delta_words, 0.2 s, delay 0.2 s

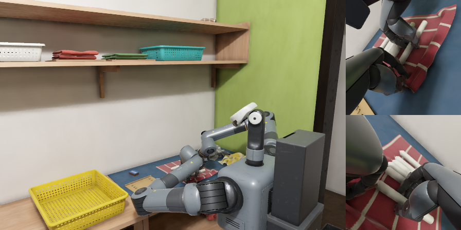R 117 646 1393, 0 100 1, -62 0 79, 21, tips 17 28 123, 25 66 125, 6 64 125, -14 65 121. L 73 638 1287, -1 100 -1, 12 -1 -99, 0, tips 19 -58 117, 25 -65 123, 6 -42 122, -13 -53 121. Base. Camera 663, 0 20 98, 100 2 0

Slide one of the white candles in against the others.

R right 0 tipaway 0 close 5t500500500i500493500m500497499r500492500 Lt502488493i499511496m500504497r500500500
